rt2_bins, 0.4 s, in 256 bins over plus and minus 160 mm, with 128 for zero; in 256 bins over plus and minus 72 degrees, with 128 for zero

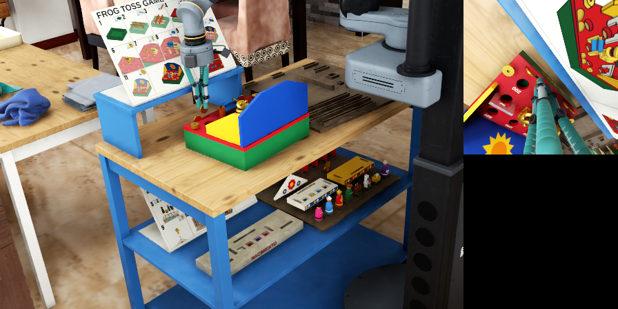R 593 311 122, -1 0 -100, 100 6 -1, 10. Base. Camera -753 1335 816, 68 -57 -46, -67 -74 -8

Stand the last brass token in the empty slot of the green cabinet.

0 128 128 123 128 128 128 255 128 128 128
